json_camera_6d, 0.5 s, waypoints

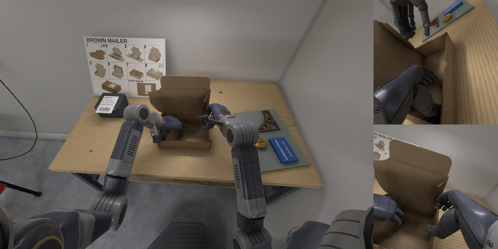R 81 -19 653, -35 30 89, 16 -91 37, 53, tips 15 14 124, 21 83 126, 4 81 125, -12 82 122, -27 83 109. L -60 60 724, 0 61 79, -89 37 -28, 67, tips 15 -4 124, 21 -86 125, 4 -87 125, -12 -88 122, -27 -90 109. Base. Head 0 52. Camera 1473, 0 -62 -79
{"right": {"position": [0.081, -0.019, 0.653], "rotation": [-0.922, -0.272, -0.275, 0.159, -0.915, 0.371], "gripper": 0.053, "thumb": [0.015, 0.014, 0.124], "index": [0.021, 0.083, 0.126], "middle": [0.004, 0.081, 0.125], "ring": [-0.012, 0.082, 0.122], "little": [-0.027, 0.083, 0.109]}, "left": {"position": [-0.060, 0.060, 0.724], "rotation": [0.464, 0.700, -0.543, -0.886, 0.368, -0.282], "gripper": 0.067, "thumb": [0.015, -0.004, 0.124], "index": [0.021, -0.086, 0.125], "middle": [0.004, -0.087, 0.125], "ring": [-0.012, -0.088, 0.122], "little": [-0.027, -0.090, 0.109]}, "base": [0.000, 0.000, 0.000], "head": [0.000, 0.906]}

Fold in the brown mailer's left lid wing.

{"right": {"position": [0.109, 0.025, 0.622], "rotation": [-0.986, -0.053, -0.159, -0.039, -0.850, 0.525], "gripper": 0.053, "thumb": [0.015, 0.013, 0.124], "index": [0.021, 0.081, 0.126], "middle": [0.004, 0.081, 0.125], "ring": [-0.012, 0.081, 0.122], "little": [-0.027, 0.083, 0.109]}, "left": {"position": [-0.062, 0.071, 0.735], "rotation": [0.463, 0.697, -0.548, -0.886, 0.362, -0.289], "gripper": 0.064, "thumb": [0.015, -0.008, 0.124], "index": [0.021, -0.086, 0.125], "middle": [0.004, -0.087, 0.125], "ring": [-0.012, -0.088, 0.122], "little": [-0.027, -0.089, 0.109]}, "base": [0.000, 0.000, 0.000], "head": [-0.001, 0.906]}
